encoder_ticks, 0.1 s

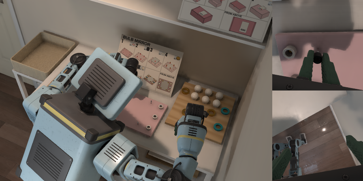R joints 44 117 16 112 125 -102 27, 365 -432 268, 0 0 -100, 0 -100 0, 110. L joints 128 21 -87 83 92 -94 62, 574 82 73, 1 0 -100, -2 -100 0, 16. Torso joints 283. Base. Camera -417 -737 1470, 53 42 -74, 64 -77 2
2545,3375,2230,3319,3466,893,2357,110,3504,2282,1054,2995,3094,980,2751,16,283,0,0,2048

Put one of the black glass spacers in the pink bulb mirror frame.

2545,3375,2230,3319,3466,893,2357,110,3503,2280,1054,2993,3094,981,2750,0,283,0,0,2048
